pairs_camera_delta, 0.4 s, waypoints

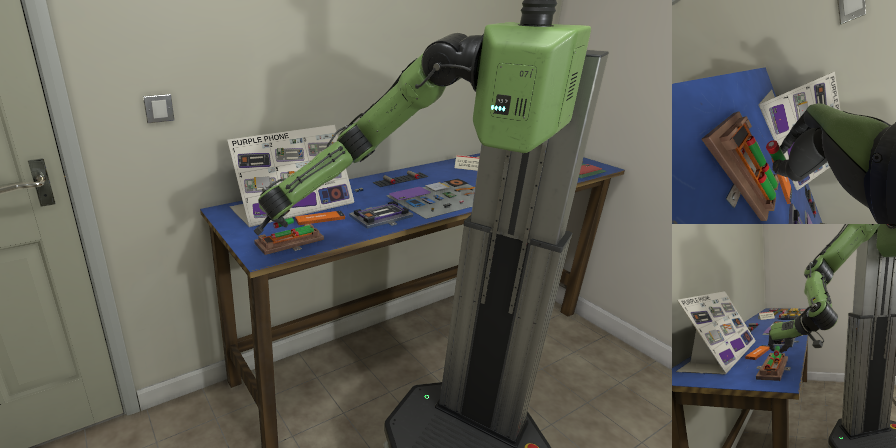R -165 -9 1466, 35 47 81, -61 -54 58, 5, tips 16 32 124, 16 60 126, 6 44 67, -10 41 59. Base. Camera 722, 1 -90 -44

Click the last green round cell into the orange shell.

position x=-2 y=+27 z=+20 rotation rx=-2.2 ry=+5.6 rz=+2.5 grip=-5 thumb thumb_x=+1 thumb_y=+9 thumb_z=-2 index index_x=+1 index_y=-9 index_z=-3 middle middle_x=+0 middle_y=+0 middle_z=-1 ring ring_x=+0 ring_y=+0 ring_z=+0 | base forward=+0 left=+0 turn_left=+0.0
